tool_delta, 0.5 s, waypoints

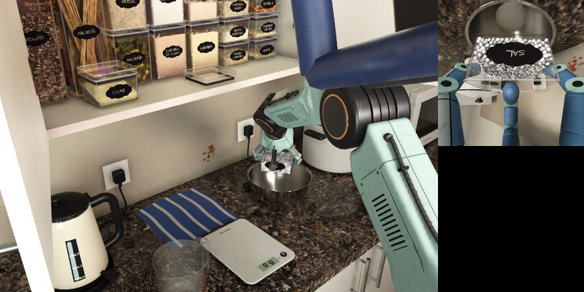R 166 507 1039, 18 71 68, -76 -34 55, 78, tips 0 -59 146, 52 31 147, 19 -11 106. Camera 719, -1 43 90, 100 2 0

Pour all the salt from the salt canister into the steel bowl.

R485491559500500441485t500515499i484483499m500500500
